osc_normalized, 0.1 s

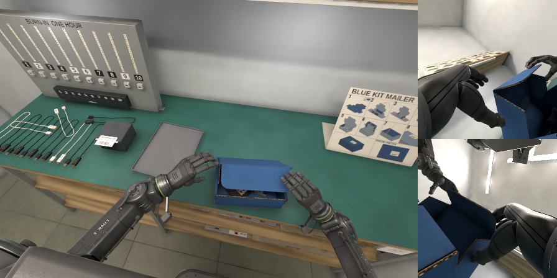R 443 -161 951, 71 71 4, -39 34 85, 66, tips 12 0 104, 17 79 105, 3 79 105, -11 78 103, -23 79 90. L 409 78 982, 60 -67 -44, -21 40 -89, 73, tips 12 4 104, 17 -82 105, 3 -82 105, -11 -83 102, -23 -83 89. Base. Head 12 50. Camera 127 15 1477, 63 13 -77, 21 -98 0

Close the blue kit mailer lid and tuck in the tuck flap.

[0.000, 0.000, 0.000, 0.000, 0.000, 0.000, -0.61, 0.000, 0.000, 0.000, 0.000, 0.000, 0.000, 0.000, 0.000, 0.000, 0.000, 0.000, 0.000, 0.000, 0.000, 0.000, -0.002, -0.003, 0.012, -0.015, 0.107, 0.035, -0.81, 0.000, 0.000, 0.000, 0.000, 0.000, 0.000, 0.000, 0.000, 0.000, 0.000, 0.000, 0.000, 0.000, 0.000, 0.000, 0.000, 0.000, 0.000, 0.000, 0.000]
